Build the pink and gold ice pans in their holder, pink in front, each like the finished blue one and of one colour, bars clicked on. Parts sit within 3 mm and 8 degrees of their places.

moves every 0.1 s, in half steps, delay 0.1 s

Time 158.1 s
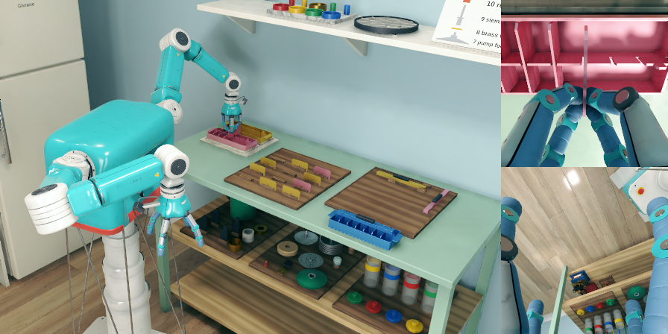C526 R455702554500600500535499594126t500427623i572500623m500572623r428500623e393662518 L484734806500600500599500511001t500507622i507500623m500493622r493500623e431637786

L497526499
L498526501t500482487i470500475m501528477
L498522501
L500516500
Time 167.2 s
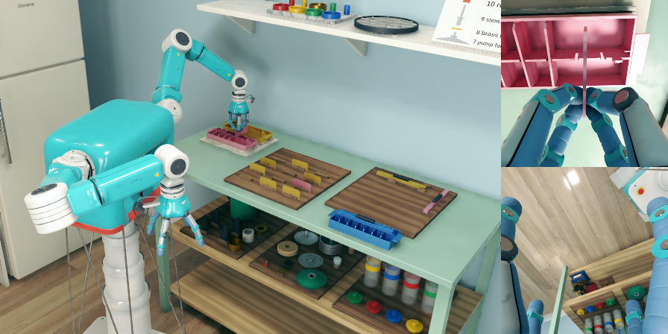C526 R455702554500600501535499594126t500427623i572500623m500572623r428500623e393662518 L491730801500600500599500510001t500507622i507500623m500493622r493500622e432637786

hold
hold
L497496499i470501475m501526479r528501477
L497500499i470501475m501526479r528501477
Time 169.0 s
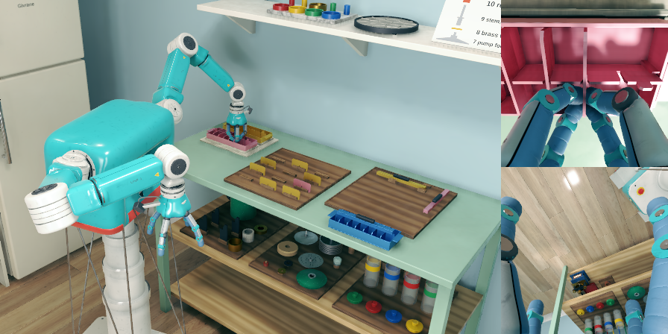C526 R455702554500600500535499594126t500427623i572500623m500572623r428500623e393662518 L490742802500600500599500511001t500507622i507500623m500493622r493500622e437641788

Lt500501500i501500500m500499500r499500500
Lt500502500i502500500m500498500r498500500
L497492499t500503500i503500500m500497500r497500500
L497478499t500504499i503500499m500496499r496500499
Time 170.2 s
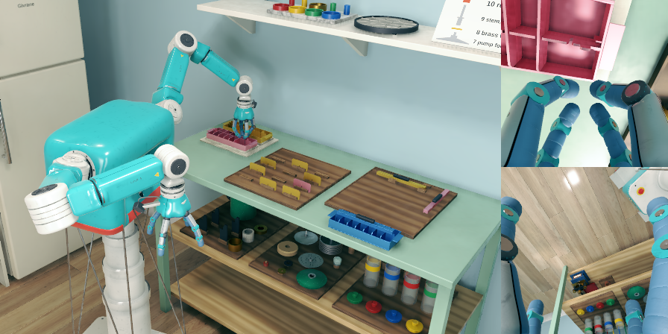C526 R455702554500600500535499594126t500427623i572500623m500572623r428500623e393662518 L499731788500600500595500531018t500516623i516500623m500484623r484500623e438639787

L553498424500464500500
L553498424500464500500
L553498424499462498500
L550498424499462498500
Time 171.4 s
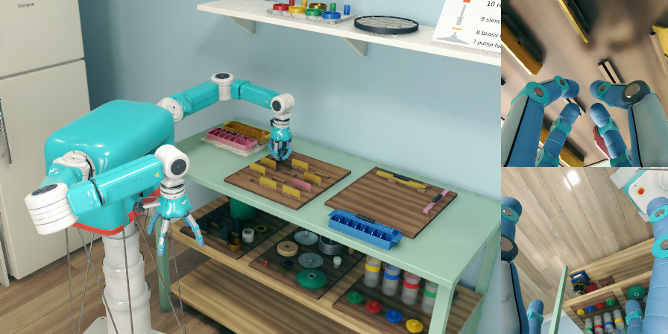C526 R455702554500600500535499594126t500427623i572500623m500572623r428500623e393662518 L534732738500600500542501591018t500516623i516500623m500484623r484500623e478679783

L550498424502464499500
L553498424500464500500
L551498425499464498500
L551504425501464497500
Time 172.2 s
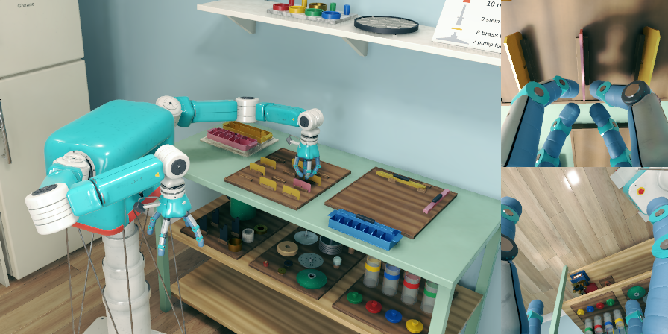C526 R455703554500600501535499594126t500427623i572500623m500572623r428500623e393662518 L556735707499600500492500600018t500516623i516500623m500484623r484500623e501690752

hold
hold
hold
L503512501t500496500i495500500m500504500r504500500
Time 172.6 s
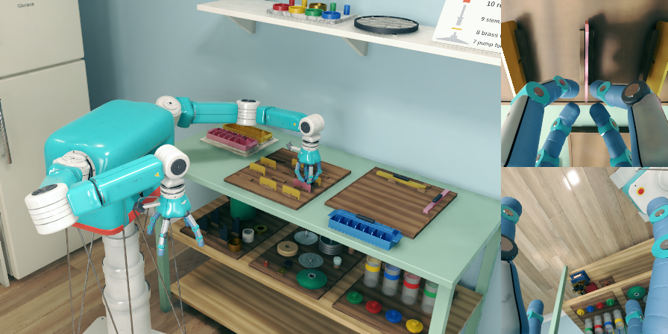C526 R455703554500600501535499594126t500427623i572500623m500572623r428500623e393662518 L557738705500600500489500599018t500516623i516500623m500484623r484500623e501692751

L504524500t500495500m500505500r505500500
L503520501t500495500i494500500m500505500r505500500
L499508503t500495500i494500500m500506500r506500500
Lt500495500i494500500m500506500r506500500
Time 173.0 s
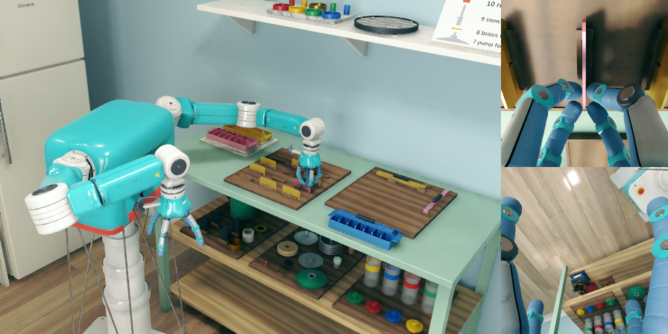C526 R455703554500600501535499594126t500427623i572500623m500572623r428500623e393662518 L558742706500600500489500599009t500511623i511500624m500489623r488500623e501694750

Li494500500m500506500r506500500
Lt500496497i493500496m500507496r506500496
Lt500488492i481500487m500518487r518500488
Lt500480486i472500477m500528477r527500478
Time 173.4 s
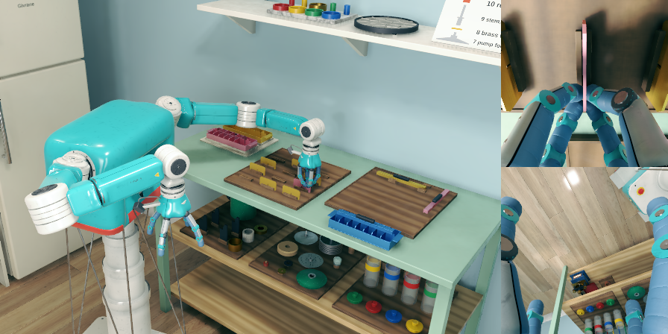C526 R455703554500600501535499594126t500427623i572500623m500572623r428500623e393662518 L558742706500600500490500599004t500509624i509500625m500491625r491500624e501694750

L500494500t500479485i470500475m500529476r529500476
L500488500r528500477
L498470501r528500478
L497452502
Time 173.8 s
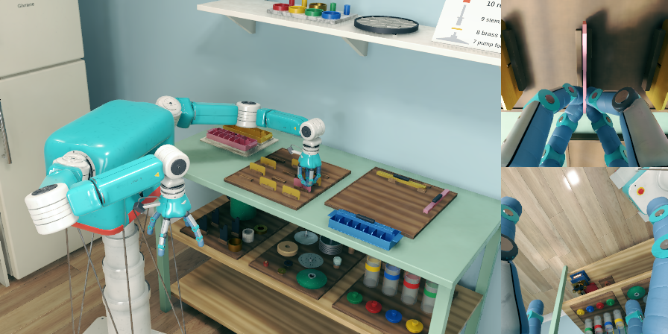C526 R455703554500600501535499594126t500427623i572500623m500572623r428500623e393662518 L558741705500600500490500599000t500507622i507500623m500493622r493500622e501693750

L492438510500504500500
L485434521500510500500
L472450542500520500500
L458474562500530500500
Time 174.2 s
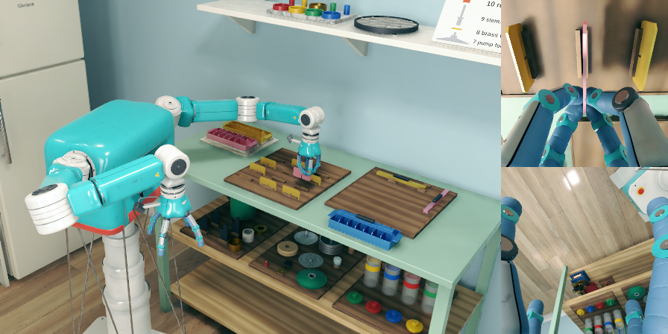C526 R455703554500600501535499594126t500427623i572500623m500572623r428500623e393662518 L556728709500600500495500600000t500507622i507500623m500493622r493500622e499687756

L450490572500534500500
L450494572500536500500
L451496571498536501500
L450498572499536503500
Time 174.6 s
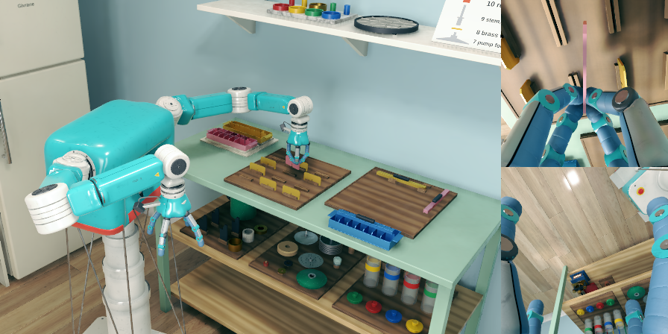C526 R455702554500600501535499594126t500427623i572500623m500572623r428500623e393662518 L547727722501600500518500598000t500507622i507500623m500493622r493500622e492685769

L450498572500536500500
L451496571500534500500
L450496572500534500500
L450496572500534500500
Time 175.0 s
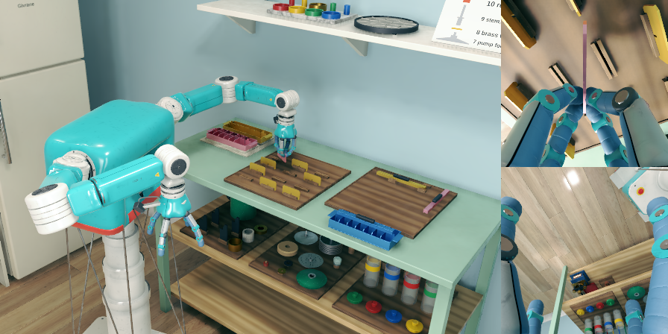C526 R455702554500600501535499594126t500427623i572500623m500572623r428500623e393662518 L536727738500600500543500590000t500507622i507500623m500493622r493500622e479678782

L450498572500536500500
L451496571500536500500
L451496571500534500500
L452498573500534500500
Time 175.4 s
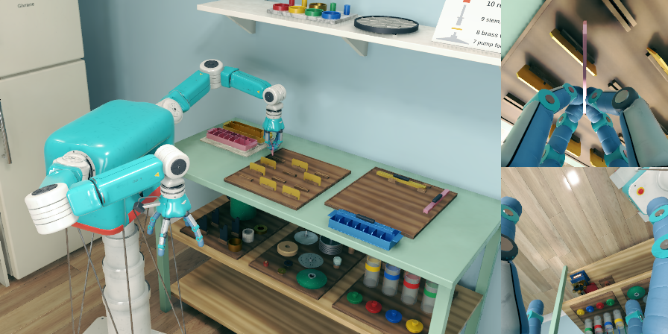C526 R455702554500600501535499594126t500427623i572500623m500572623r428500623e393662518 L524727755501600500568500573000t500507622i507500623m500493622r493500622e459660791

L452498573500536500500
L451496571500536500500
L450496572500536500500
L450498572501536502500
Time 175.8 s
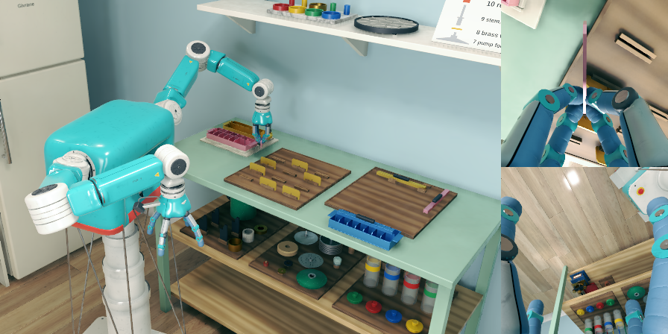C526 R455702554500600501535499594126t500427623i572500623m500572623r428500623e393662518 L513727771500600500585500553000t500507622i507500623m500493622r493500622e447644788

L451498571501536502500
L451498571500536500500
L451500571500536500500e461486500
L454504567500534500500
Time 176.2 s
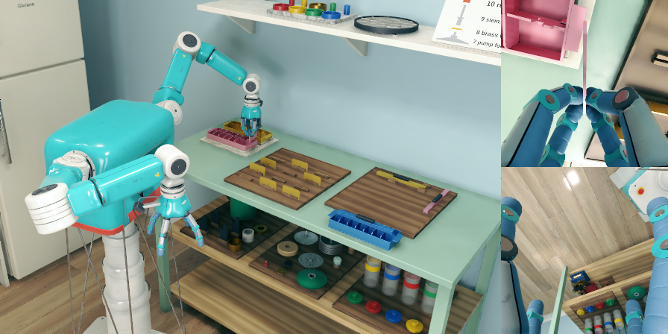C526 R455702554500600501535499594126t500427623i572500623m500572623r428500623e393662518 L502727786500600500596500528000t500507622i507500623m500493622r493500622e438638786

L465516551500526500500
L477524532500516500500
L489516513501508502500
hold
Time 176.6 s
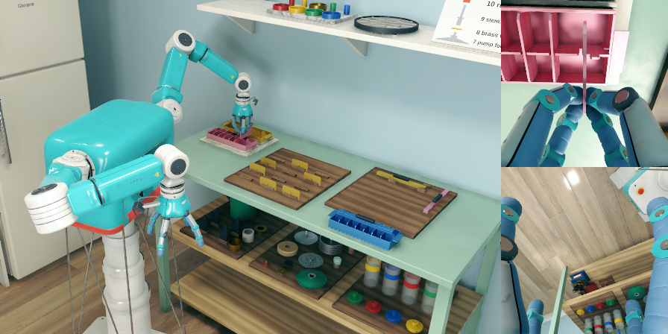C526 R455702554500600501535499594126t500427623i572500623m500572623r428500623e393662518 L496730795500600500599500513000t500507622i507500623m500493622r493500622e435638787

hold
hold
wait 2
L500500500
hold
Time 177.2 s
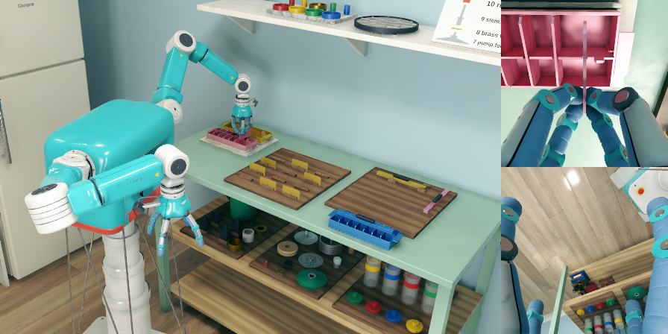C526 R455702554500600500535499594126t500427623i572500623m500572623r428500623e393662518 L495731796499600500599501511000t500507622i507500623m500493622r493500622e436639787

L500498500
hold
hold
L497506499499502498500
L496516500
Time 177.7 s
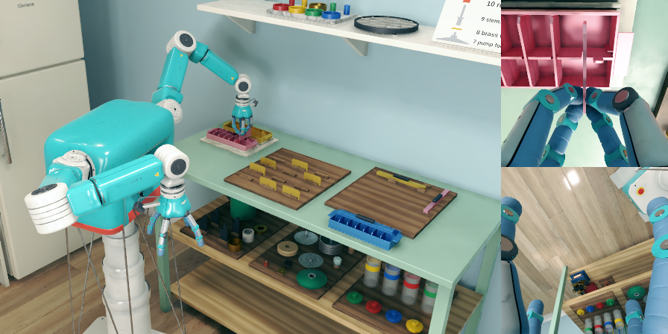C526 R455702554500600500535499594126t500427623i572500623m500572623r428500623e393662518 L496731796500600500599500511000t500507622i507500623m500493622r493500622e436639787

L496522500
L498524501
L500526500
L499528498
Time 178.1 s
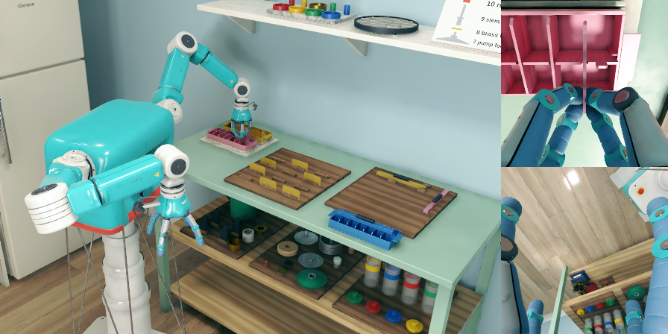C526 R455702554500600500535499594126t500427623i572500623m500572623r428500623e393662518 L495737796500600500599500511000t500507622i507500623m500493622r493500622e438641788

L497522499
L497512499
hold
hold
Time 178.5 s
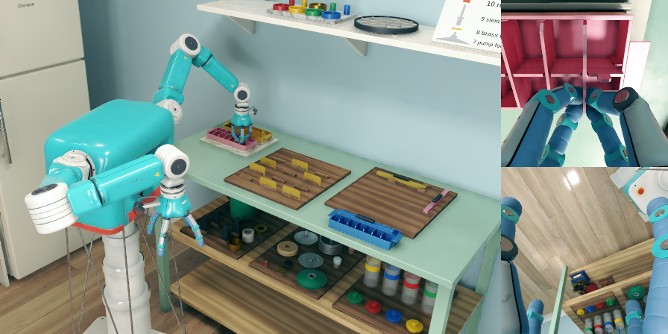C526 R455702554500600500535499594126t500427623i572500623m500572623r428500623e393662518 L495741796500600500599500511000t500507622i507500623m500493622r493500622e440642788

hold
L499502498t500490494i483500489m500516490r515500490
L499506498t500501500i499500500m500501500r501500500
Lt500501500i501500500m500499500r499500500
L497494499t500502500i502500500m500497500r498500500
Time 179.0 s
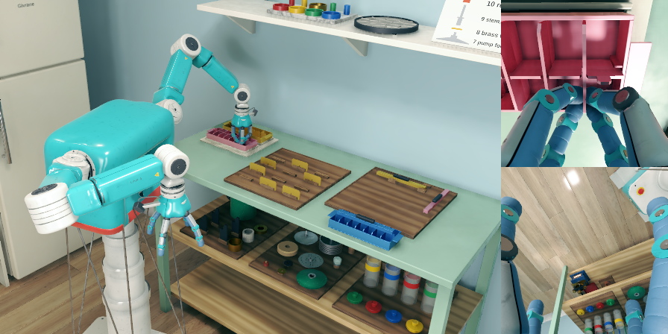C526 R455702554500600500535499594126t500427623i572500623m500572623r428500623e393662518 L496742796500600500599500511003t500509623i508500624m500492623r492500623e440642789

L497480499t500503499i503500499m500496499r496500499
L499464498t500506500i507500500m500494500r494500500
L500454500t500507500i507500499m500493500r493500500
L500450500t500504501i505500500r495500501
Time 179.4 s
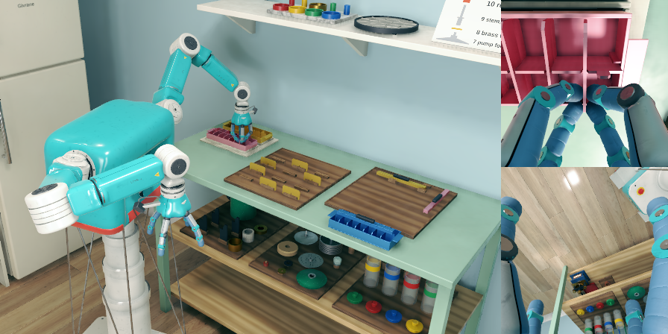C526 R455702554500600500535499594126t500427623i572500623m500572623r428500623e393662518 L495737796500600500599500511012t500513622i512500623m500488623r488500622e437640787

L500452500m500498500
L500456500
L498472501
hold
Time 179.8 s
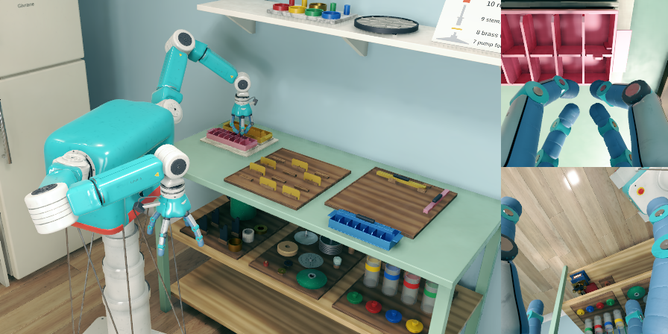C526 R455702554500600500535499594126t500427623i572500623m500572623r428500623e393662518 L495728796500600500599500511018t500516623i516500623m500484623r484500623e434637786

hold
hold
L503500493500508500500
L509500488500516500500
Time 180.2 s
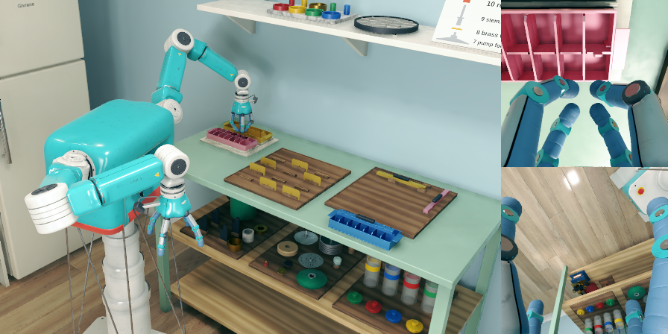C526 R455702554500600500535499594126t500427623i572500623m500572623r428500623e393662518 L496727795500600500600500508018t500516623i516500623m500484623r484500623e434637786

L512500481500524500500
L515500475500530500500
L516502472500534500500
L516502472500536500500
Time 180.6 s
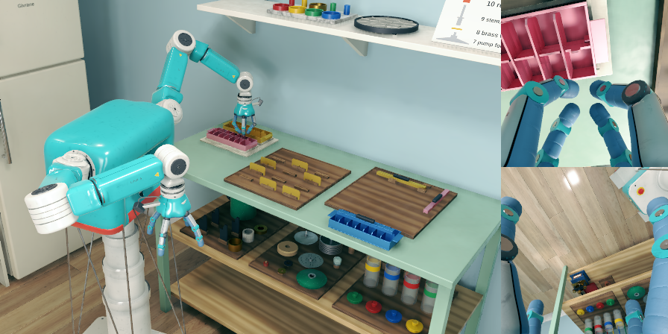C526 R455702554500600501535499594126t500427623i572500623m500572623r428500623e393662518 L499728790500600500599500487018t500516623i516500623m500484623r484500623e436639787

L519500473500536500500
L518500471500534500500
L516502472499534498500
L516502472499534498500
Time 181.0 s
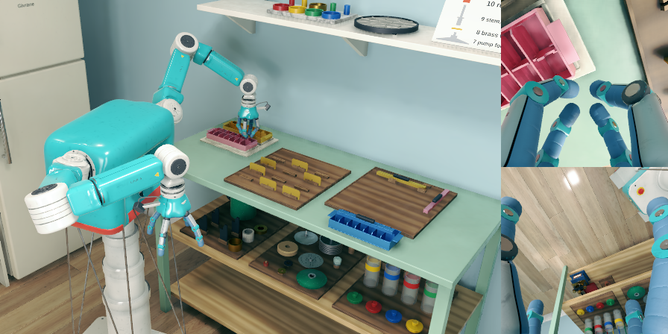C526 R455702554500600500535499594126t500427623i572500623m500572623r428500623e393662518 L502729785500600500593500464018t500516623i516500623m500484623r484500623e439641788

L517502474500534500500
L517502474500534500500
L519502473500534500500
L518500471500534500500
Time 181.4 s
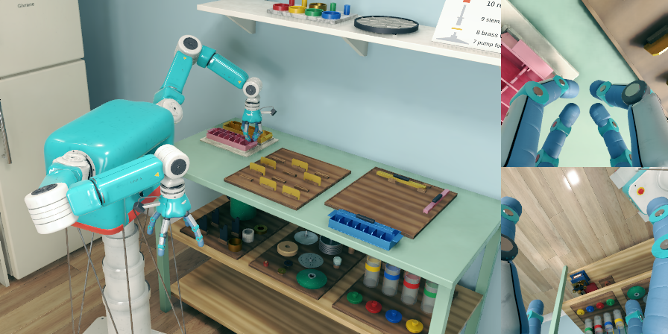C526 R455702554500600500535499594126t500427623i572500623m500572623r428500623e393662518 L507730778500600500579500438018t500516623i516500623m500485623r484500623e443645789

L516500472500534500500
L516502472500534500500
L516502472500534500500
L517502474498536501500
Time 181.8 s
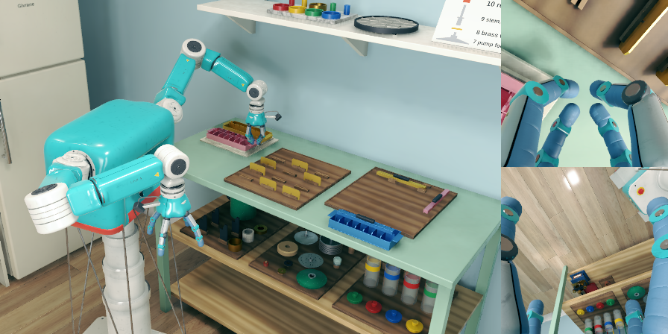C526 R455702554500600500535499594126t500427623i572500623m500572623r428500623e393662518 L510730772500600501562501422018t500516623i516500623m500485623r484500623e446647790

L517500474497536499500
L517500474499534498500
L518502471500534500500
L518506471500534500500
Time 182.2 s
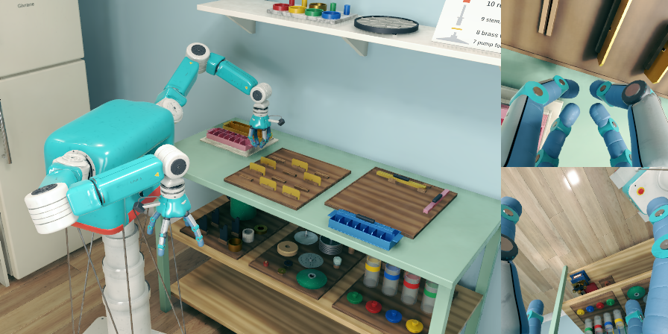C526 R455702554500600501535499594126t500427623i572500623m500572623r428500623e393662518 L515731766500600500536500407018t500516623i516500623m500485623r484500623e452653791

L516512472500534500500
L515516475500532500500
L511524479500524500500
L506528487500516500500
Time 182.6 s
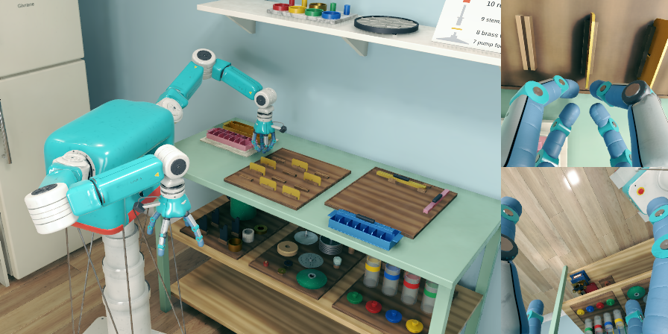C526 R455702554500600501535499594126t500427623i572500623m500572623r428500623e393662518 L518735760500600500514500401018t500516623i516500623m500485623r484500623e458659791

L501518495
hold
L498498501499500498500
hold
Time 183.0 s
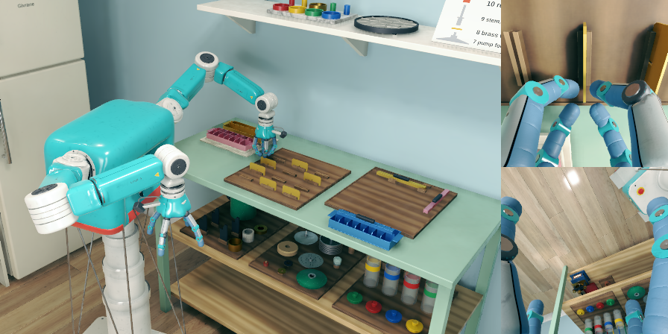C526 R455702554500600501535499594126t500427623i572500623m500572623r428500623e393662518 L519738759500600500511500401018t500516623i516500623m500485623r484500623e459660791

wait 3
L498496501
hold
L498496501
hold
hold
L497512502t500496500i496500500m500503500r504500500
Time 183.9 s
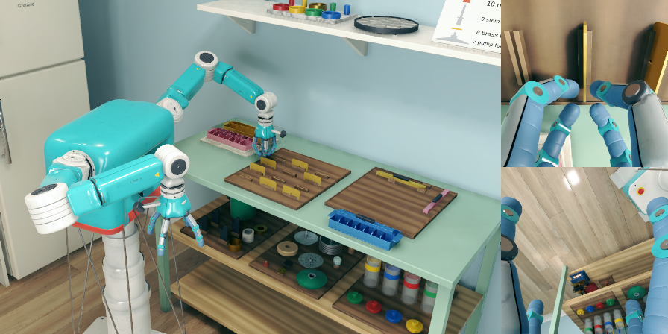C526 R455702554500600501535499594126t500427623i572500623m500572623r428500623e393662518 L519738759500600500511500401018t500516623i516500623m500485623r484500623e458660791

L495526503t500495500m500504500r505500500
L495522503t500495500i495500500r505500500
L497510502t500495500i495500500m500504500r505500500
Lt500495500i495500500m500504500r505500500
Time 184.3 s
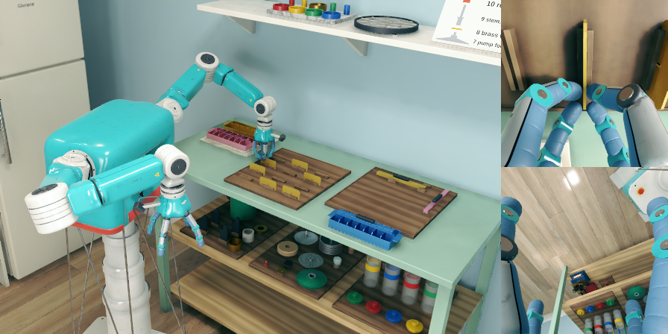C526 R455702554500600500535499594126t500427623i572500623m500572623r428500623e393662518 L518742760500600500511500401010t500511623i512500623m500488623r488500623e459661791

Lt500495500i495500500m500504500r506500500
Lt500500499i499500500m500505500r506500500
Lt500495497i493500496m500506497r507500496
L500498500t500487492i481500488m500517489r518500488
